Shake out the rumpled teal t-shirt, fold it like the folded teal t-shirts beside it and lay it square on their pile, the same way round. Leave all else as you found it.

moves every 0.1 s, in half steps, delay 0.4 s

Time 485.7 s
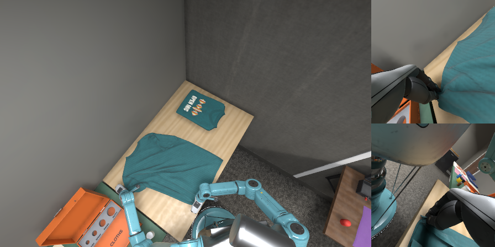C565 R513839254500600500440500420000t514539624i522546624m504546624e595788278 L391832282500600500587500450000t511456624i523449626m504452625e440786202

hold
hold
R500500500
hold
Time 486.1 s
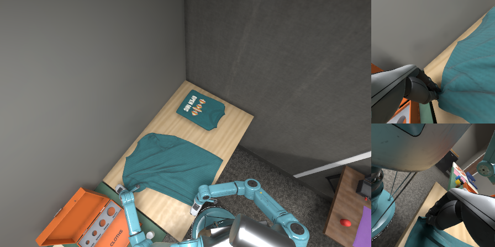C565 R511836250500600500440500420000t514539624i522546624m504546624e594787278 L391832282500600500587500450000t511456624i523449626m504452625e440786202

R498500496500498500500 L498502498
R497500488500496500500 L494504496
R495500484500494500500 L490504494
R495500482500494500500 L490502494
R495500482500494500500 L490502494
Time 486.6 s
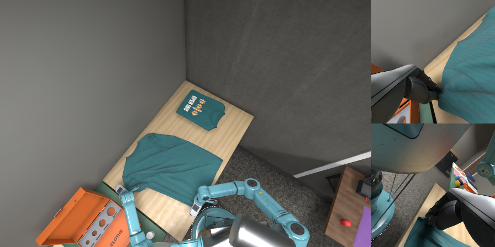C565 R511835250500600500440500420000t514539624i522546624m504546624e593786279 L391832282500600500587500450000t511456624i523449626m504452625e440786202

R495500482500494500500 L490504494
R495500482500492500500 L490504496
R495500482500492500500 L490502496
R495500482500494500500 L490502494
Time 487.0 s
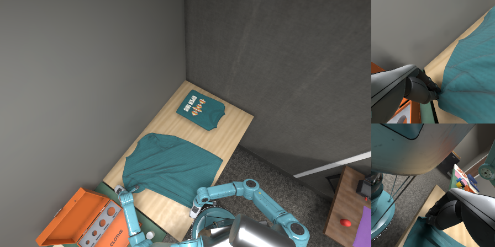C565 R510835247500600500443500418000t514539624i522546624m504546624e591786278 L389833281500600500587500450000t511456624i523449626m504452625e440786202

R495500482500494500500 L490504494
R495500482500494500500 L490504494
R495500482500494500500 L490504496
R497500484500494500500 L490504494
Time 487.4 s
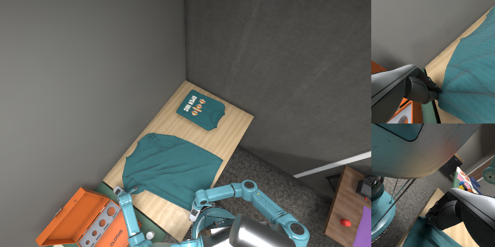C565 R509835243500600500448500415000t514539624i522546624m504546624e589786276 L387833280500600500587500450000t511456624i523449626m504452625e440785201

R497500484500492500500 L490504494
R497500488
L498500498
R500500500
